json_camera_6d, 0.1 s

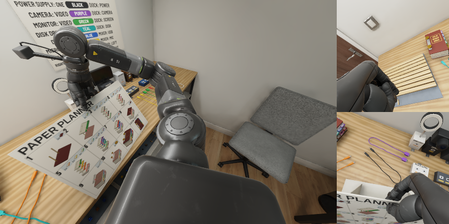R -325 -17 433, 18 95 26, -73 -5 68, 0, tips 14 40 124, 24 51 125, 7 55 125, -10 43 56, -22 42 51. L -488 295 -34, -5 72 70, 97 19 -12, 0, tips 21 -44 80, 17 -48 125, 6 -44 75, -10 -40 66, -22 -39 60. Base. Head -77 44. Camera 559, 5 -71 -70
{"right": {"position": [-0.325, -0.017, 0.433], "rotation": [-0.661, 0.314, -0.681, -0.727, -0.048, 0.685], "gripper": 0.000, "thumb": [0.014, 0.040, 0.124], "index": [0.024, 0.051, 0.125], "middle": [0.007, 0.055, 0.125], "ring": [-0.010, 0.043, 0.056], "little": [-0.022, 0.042, 0.051]}, "left": {"position": [-0.488, 0.295, -0.034], "rotation": [0.217, -0.674, 0.706, 0.975, 0.185, -0.123], "gripper": 0.000, "thumb": [0.021, -0.044, 0.080], "index": [0.017, -0.048, 0.125], "middle": [0.006, -0.044, 0.075], "ring": [-0.010, -0.040, 0.066], "little": [-0.022, -0.039, 0.060]}, "base": [0.000, 0.000, 0.000], "head": [-1.346, 0.763]}

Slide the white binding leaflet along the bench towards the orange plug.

{"right": {"position": [-0.325, -0.017, 0.433], "rotation": [-0.709, 0.278, -0.648, -0.690, -0.080, 0.720], "gripper": 0.000, "thumb": [0.019, 0.056, 0.118], "index": [0.022, 0.045, 0.122], "middle": [0.005, 0.047, 0.121], "ring": [-0.010, 0.043, 0.056], "little": [-0.021, 0.041, 0.052]}, "left": {"position": [-0.488, 0.295, -0.034], "rotation": [0.217, -0.675, 0.705, 0.975, 0.185, -0.123], "gripper": 0.000, "thumb": [0.021, -0.044, 0.080], "index": [0.017, -0.048, 0.125], "middle": [0.006, -0.043, 0.075], "ring": [-0.010, -0.040, 0.067], "little": [-0.022, -0.039, 0.059]}, "base": [0.000, 0.000, 0.000], "head": [-1.346, 0.763]}
